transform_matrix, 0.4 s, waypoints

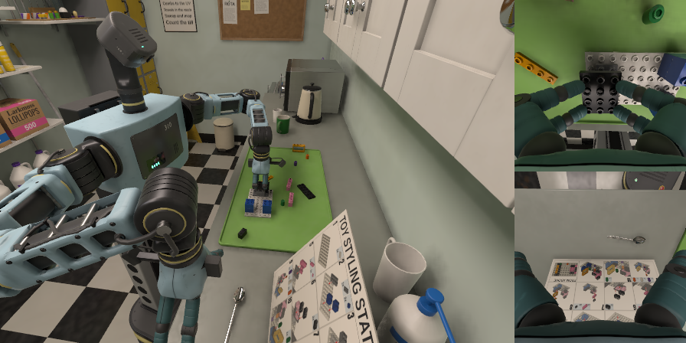R 466 -351 222, 0 0 -100, -25 97 0, 112, tips 19 -95 113, 19 94 113, -19 94 113, -19 -94 113. L 367 216 45, 0 0 -100, 28 -96 0, 34, tips 19 25 111, 19 -25 111, -19 -25 111, -19 25 111. Base. Camera 646 -520 636, -31 77 -55, 93 37 0
right matrix: -0.967 -0.254 0.003 0.466 -0.254 0.967 0.001 -0.351 -0.003 0.000 -1.000 0.222; gripper: 0.112; thumb: 0.019 -0.095 0.113; index: 0.019 0.094 0.113; middle: -0.019 0.094 0.113; ring: -0.019 -0.094 0.113
left matrix: 0.960 0.279 -0.002 0.367 0.279 -0.960 0.002 0.216 -0.001 -0.003 -1.000 0.045; gripper: 0.034; thumb: 0.019 0.025 0.111; index: 0.019 -0.025 0.111; middle: -0.019 -0.025 0.111; ring: -0.019 0.025 0.111
base: 0.000 0.000 0.000

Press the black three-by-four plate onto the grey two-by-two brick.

right matrix: -0.967 -0.254 0.003 0.466 -0.254 0.967 0.000 -0.351 -0.003 -0.001 -1.000 0.222
left matrix: 0.960 0.279 -0.003 0.366 0.279 -0.960 0.001 0.216 -0.003 -0.002 -1.000 0.039; gripper: 0.019; thumb: 0.019 0.019 0.109; index: 0.019 -0.016 0.106; middle: -0.019 -0.015 0.106; ring: -0.019 0.015 0.106
